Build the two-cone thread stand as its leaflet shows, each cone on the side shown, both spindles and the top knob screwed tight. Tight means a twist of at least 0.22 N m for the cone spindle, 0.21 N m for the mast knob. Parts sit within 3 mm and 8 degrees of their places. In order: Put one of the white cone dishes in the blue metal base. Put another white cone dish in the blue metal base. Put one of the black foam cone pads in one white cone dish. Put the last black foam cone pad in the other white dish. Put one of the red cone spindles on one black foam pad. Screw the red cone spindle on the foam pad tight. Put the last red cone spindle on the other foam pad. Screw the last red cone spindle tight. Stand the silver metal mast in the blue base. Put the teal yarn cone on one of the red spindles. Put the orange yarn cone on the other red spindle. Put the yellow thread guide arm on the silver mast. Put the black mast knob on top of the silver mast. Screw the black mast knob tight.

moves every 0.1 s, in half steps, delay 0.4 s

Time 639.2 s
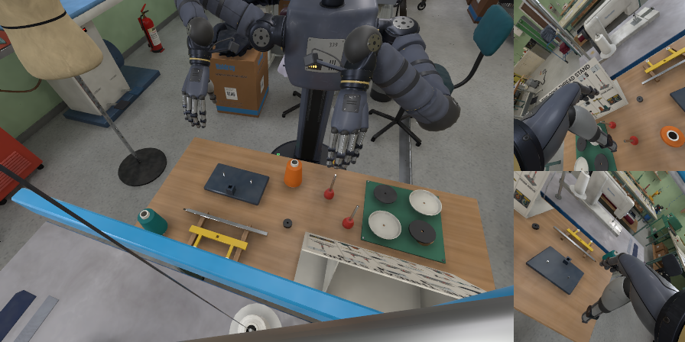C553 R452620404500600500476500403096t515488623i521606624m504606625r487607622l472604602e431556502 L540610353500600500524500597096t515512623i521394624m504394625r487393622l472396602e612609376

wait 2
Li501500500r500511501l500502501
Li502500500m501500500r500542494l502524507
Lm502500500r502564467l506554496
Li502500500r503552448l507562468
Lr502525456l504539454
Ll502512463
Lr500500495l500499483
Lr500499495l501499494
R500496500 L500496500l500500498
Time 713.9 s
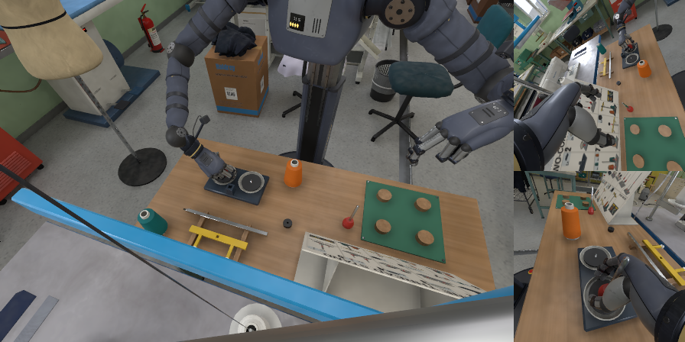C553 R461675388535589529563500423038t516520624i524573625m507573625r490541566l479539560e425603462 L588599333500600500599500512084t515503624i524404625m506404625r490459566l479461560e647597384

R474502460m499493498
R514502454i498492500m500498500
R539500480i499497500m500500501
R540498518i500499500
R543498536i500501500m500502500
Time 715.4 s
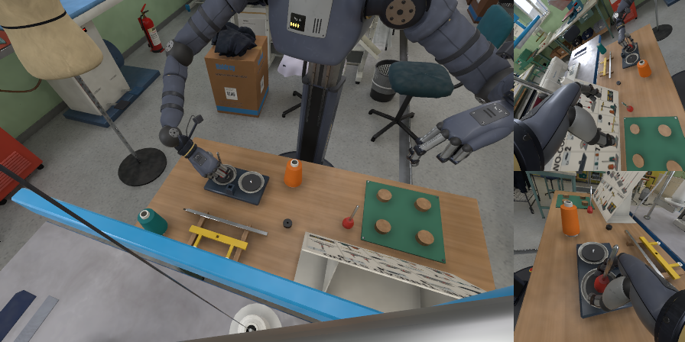C553 R455674387535589529564500423040t516521624i524575626m507579626r490541566l479539560e424601462 L588599333500600500599500512084t515503624i524404625m506404625r490459566l479461560e647597384

R540498518i500499500m500501500
R543498536i500501500m500502501
R551502538
R527502542t508506500e488496538
R486500548t506508499e482488542
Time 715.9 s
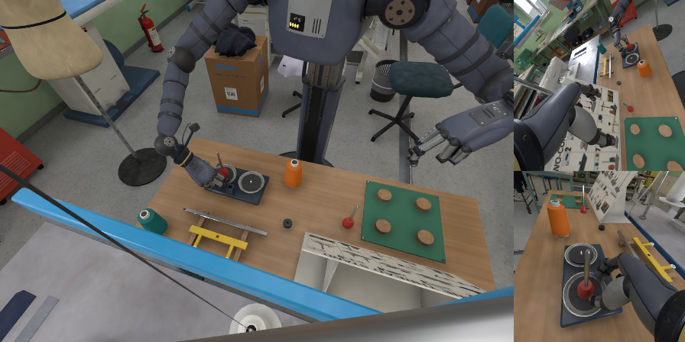C553 R455675379535589529563500423037t512520624i524572625m506571625r490541566l479539560e427602453 L587599333500600500599500512084t515503624i524404625m506404625r490459566l479461560e647597384

R461498520t501502500
R460502487t499500500
R453502469
R445500465m499493498
R472502459m500492498
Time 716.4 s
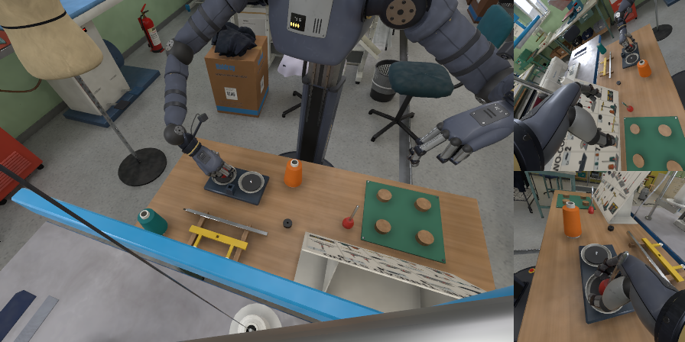C553 R459674389535589529563501423036t517522624i524573625m506573626r490541566l479539560e424601464 L588599333500600500599500512084t515503624i524404625m506404625r490459566l479461560e647597384

R514502454i498492499m500498499
R538500477i500497500
R540498518i500499500m500502500
R543498536i500501500e485498539
R551502539i500501500e489498536
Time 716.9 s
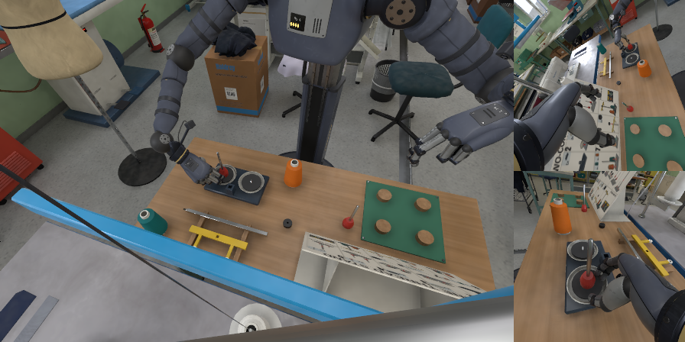C553 R452675379536589529563500423036t516521624i524573625m506571625r490541566l479539560e427602453 L587599333500600500599500512084t515503624i524404625m506404625r490459566l479461560e647597384

R532504547t512503501m500502501
R494500550t512508501
R464498522t503503500
R458502486t499500500
R450502470
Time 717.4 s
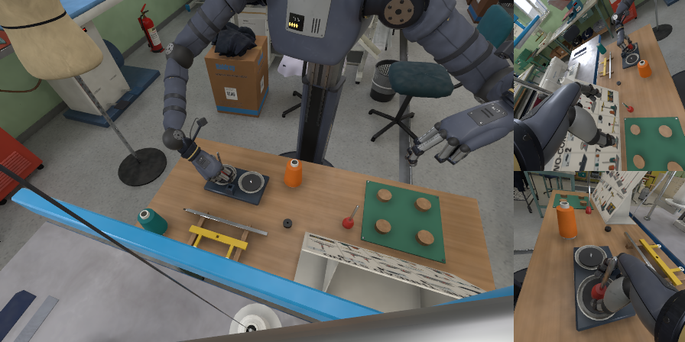C553 R461675385535589529564500423041t511517624i524573625m506573625r490541566l479539560e425602459 L587598333500600500599500512084t515503624i524404625m506404625r490459566l479461560e647597384

R445500465t498499500m499494498
R474502460m500493498
R514502454i498492500
R538500477i499497500m500500501
R542498518i500499500m500501501e488498523
